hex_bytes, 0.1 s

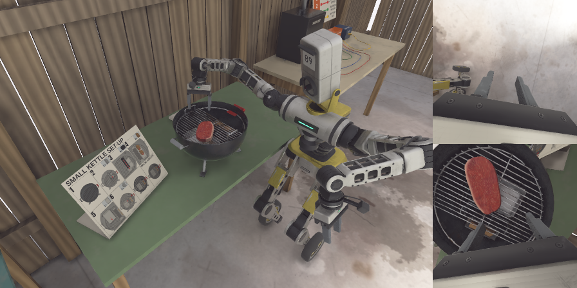R -85 739 1167, -3 98 -21, -99 0 11, 87. L 360 765 477, 21 95 -23, -74 0 -67, 47. Base. Camera 1773, 0 64 77, 100 0 0

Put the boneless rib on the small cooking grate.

70587D7C57D3830862346800800800800800800917800800800
